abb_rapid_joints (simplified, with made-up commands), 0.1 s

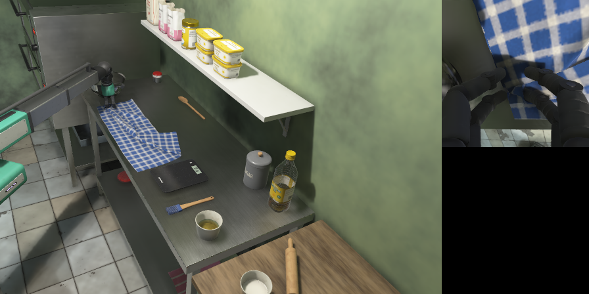R joints -87 219 220 5 -77 146, 88 974 22, -7 24 -97, 49 -84 -24, 24, tips 18 -20 147, 18 20 147, -18 20 147, -18 -20 147. Torso joints 829. Camera 1059 -688 1039, -15 81 -56, 97 24 9
MoveAbsJ [-86.6,218.9,219.6,4.7,-76.5,146.0], v10, fine, tool0;
g_MoveTo 23.8;
Set_thumb [18.2,-20.0,146.8];
Set_index [18.4,19.9,146.9];
Set_middle [-18.4,19.6,146.5];
Set_ring [-18.4,-20.3,146.8];
Set_torso [829.1];

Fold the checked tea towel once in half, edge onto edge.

MoveAbsJ [-86.7,219.0,219.8,4.6,-76.1,146.0], v10, fine, tool0;
Set_thumb [18.1,-20.1,146.8];
Set_index [18.4,20.0,146.8];
Set_middle [-18.4,26.5,149.8];
Set_ring [-18.4,-20.4,146.7];
Set_torso [828.1];
